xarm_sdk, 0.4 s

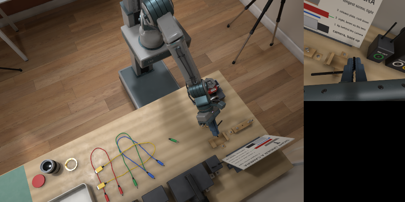R 730 -22 945, 79 4 -61, 30 -89 33, 4. Base. Camera 820 -374 1841, -37 17 -91, 46 89 -2
arm.set_servo_cartesian([730.0, -22.4, 944.5, 151.5, -46.2, 40.0])
arm.set_gripper_position(34)
base.move(0.0, 0.0, 0.0)

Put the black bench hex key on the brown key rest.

arm.set_servo_cartesian([755.8, -36.5, 895.1, 180.0, -55.1, 3.0])
arm.set_gripper_position(0)
base.move(0.1, 0.0, 0.0)
